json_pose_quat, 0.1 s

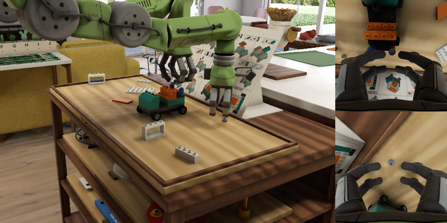R 655 -180 39, 0 1 -100, -70 -71 0, 39, tips 19 -28 131, 18 28 130, -18 28 130, -18 -28 130. L 612 -12 101, 0 0 -100, -7 100 0, 24, tips 18 21 131, 18 -19 131, -18 -16 130, -18 16 130. Base. Camera -14 -950 404, 50 80 -34, 85 -53 1
{"right": {"position": [0.655, -0.180, 0.039], "rotation": [0.002, -0.925, 0.380, 0.001], "gripper": 0.039, "thumb": [0.019, -0.028, 0.131], "index": [0.018, 0.028, 0.130], "middle": [-0.018, 0.028, 0.130], "ring": [-0.018, -0.028, 0.130]}, "left": {"position": [0.612, -0.012, 0.101], "rotation": [0.001, 0.037, -0.999, 0.000], "gripper": 0.024, "thumb": [0.018, 0.021, 0.131], "index": [0.018, -0.019, 0.131], "middle": [-0.018, -0.016, 0.130], "ring": [-0.018, 0.016, 0.130]}, "base": [0.000, 0.000, 0.000]}

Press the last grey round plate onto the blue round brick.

{"right": {"gripper": 0.040, "middle": [-0.018, 0.028, 0.131], "ring": [-0.018, -0.028, 0.131]}, "left": {"position": [0.612, -0.012, 0.106], "gripper": 0.027, "thumb": [0.018, 0.022, 0.131], "index": [0.018, -0.021, 0.131], "middle": [-0.018, -0.020, 0.130], "ring": [-0.018, 0.020, 0.130]}}
